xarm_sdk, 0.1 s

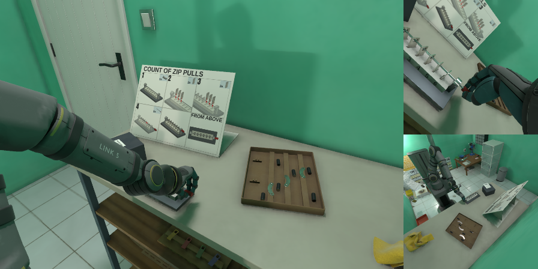R 471 133 51, 24 3 -97, 97 4 24, 6, tips 13 30 103, 17 49 105, 4 49 105. Base. Camera 85 -219 507, 70 53 -48, 58 -81 -5
arm.set_servo_cartesian([470.8, 133.4, 51.0, 165.9, -1.2, 92.8])
arm.set_gripper_position(67)
arm.move_thumb(12.8, 30.0, 103.3)
arm.move_index(17.3, 49.4, 105.1)
arm.move_middle(3.8, 48.6, 104.6)
base.move(0.0, 0.0, 0.0)

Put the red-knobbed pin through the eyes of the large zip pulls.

arm.set_servo_cartesian([470.6, 136.4, 50.7, 165.8, -1.6, 93.0])
arm.set_gripper_position(0)
arm.move_thumb(13.0, 42.1, 99.4)
arm.move_index(17.0, 42.9, 102.9)
arm.move_middle(4.0, 41.9, 101.6)
base.move(-0.1, 0.0, 0.0)
